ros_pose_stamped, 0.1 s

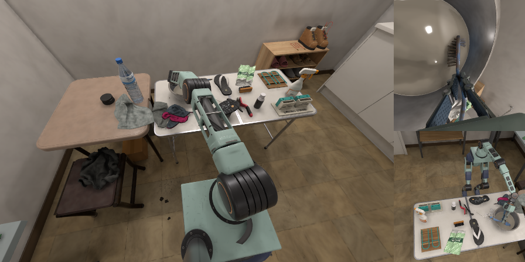R 868 28 76, 61 -43 -66, 78 25 57, 9. Base. Camera -10 124 729, 55 -9 -83, -16 -99 0
pose: {position: {x: 0.8683, y: 0.0283, z: 0.0756}, orientation: {x: 0.610, y: 0.676, z: 0.049, w: 0.410}}
gripper: {position: 0.0088}
base: {forward: 0.0000, left: 0.0000, turn_left: 0.000}

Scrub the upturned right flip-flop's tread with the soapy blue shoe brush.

pose: {position: {x: 0.8693, y: 0.0335, z: 0.0776}, orientation: {x: 0.610, y: 0.676, z: 0.049, w: 0.410}}
gripper: {position: 0.0000}
